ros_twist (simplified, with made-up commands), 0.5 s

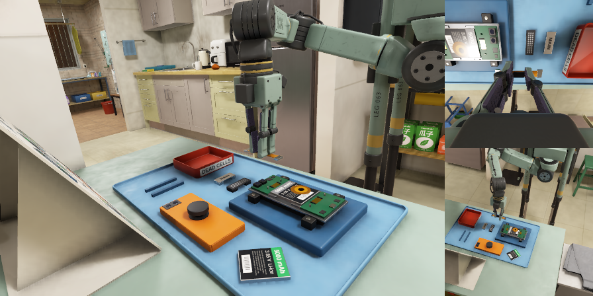R 594 -229 93, 1 1 -100, -8 -100 -1, 22. Base. Camera 1028 107 290, -65 -68 -34, -70 71 -9

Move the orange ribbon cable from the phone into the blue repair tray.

twist: {linear: {x: -0.046, y: -0.083, z: -0.119}, angular: {x: 0.00, y: 0.00, z: 0.00}}
gripper: {position: 0.012}
cmd_vel: {linear: {x: 0.000, y: 0.000}, angular: {z: 0.000}}
